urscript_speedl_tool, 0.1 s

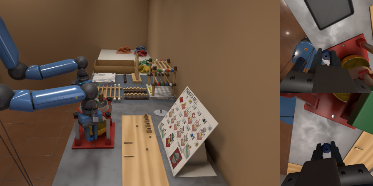R -198 570 852, 0 100 0, 80 0 60, 25. L -302 541 1205, 5 100 1, 86 -4 -51, 25. Base. Camera 683, 2 37 93, 100 -4 0

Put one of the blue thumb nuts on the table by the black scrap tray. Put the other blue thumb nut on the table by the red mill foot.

speedl(in_tool([-0.011, 0.012, 0.215, 0.00, -0.02, 0.49]), a=5) # right
rq_move(231) # right
speedl(in_tool([-0.025, -0.075, 0.180, 0.05, -0.11, 1.52]), a=5) # left
rq_move(231) # left
set_base([0.000, 0.000, 0.00])
